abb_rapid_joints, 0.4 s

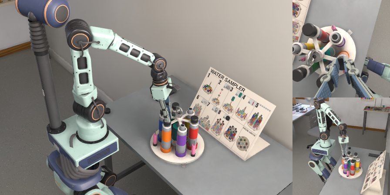R joints -12 -8 -36 133 -17 46 48, 321 -183 220, 11 -18 -98, -88 -48 -1, 14. Torso joints 294. Base. Camera -561 -1100 1264, 51 62 -59, 77 -64 0
MoveAbsJ [-11.7,-8.4,-35.7,132.5,-16.7,45.7,48.0], vmax, fine, tool0;
g_MoveTo 13.9;
Set_torso [293.9];
Set_base [0.0,0.0,0.0];

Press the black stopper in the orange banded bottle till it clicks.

MoveAbsJ [-11.7,-11.7,-33.1,131.1,-17.9,50.8,50.5], vmax, fine, tool0;
g_MoveTo 14.0;
Set_torso [292.4];
Set_base [0.1,-0.1,0.0];
